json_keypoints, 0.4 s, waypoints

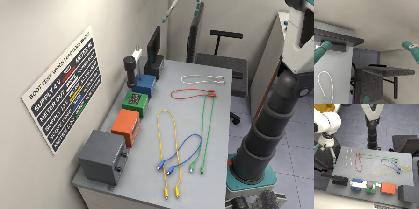R 355 -471 1163, 15 -57 -81, -73 -62 30, 175, tips 0 -96 200, 83 48 200, -83 48 200. Base. Camera 624 592 1635, -12 -69 -71, -99 16 0
{"arm": {"points": [337.6, -402.7, 1260.6, 426.2, -410.3, 1134.2, 284.6, -530.9, 1192.5], "thumb": [0.0, -96.2, 199.6], "index": [83.2, 48.0, 199.6], "middle": [-83.2, 48.0, 199.6]}, "base": [0.0, 0.0, 0.000]}

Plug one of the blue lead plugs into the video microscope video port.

{"arm": {"points": [335.4, -379.3, 1248.2, 421.5, -372.7, 1126.6, 295.4, -492.9, 1160.2], "thumb": [0.0, -83.4, 199.6], "index": [72.5, 41.7, 199.7], "middle": [-72.5, 41.7, 199.7]}}
